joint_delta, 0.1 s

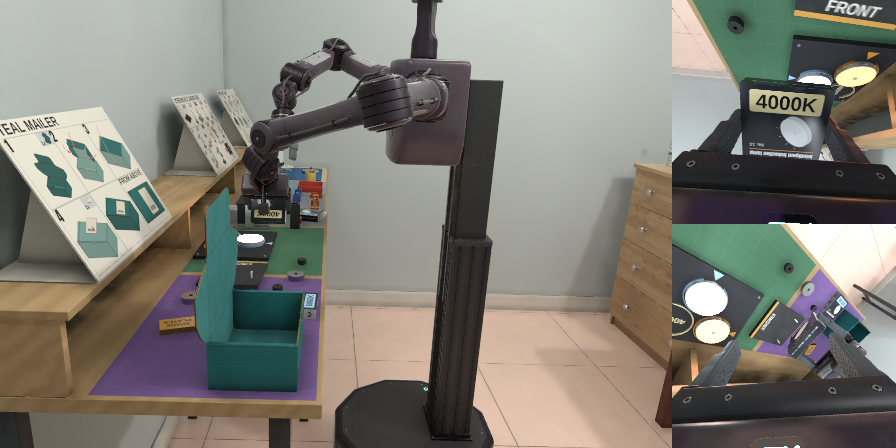R joints 119 38 -117 115 -37 22 -46, 441 9 264, 0 56 -83, -67 61 42, 102. L joints 92 69 -109 108 -41 32 46, 453 162 172, 0 -74 -67, 100 1 0, 88. Torso joints 811. Base. Camera 286 1474 504, -1 -96 -28, -100 0 3

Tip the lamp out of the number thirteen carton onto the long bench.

R513480484488549510372500 L501501501501499501500496 B500500500
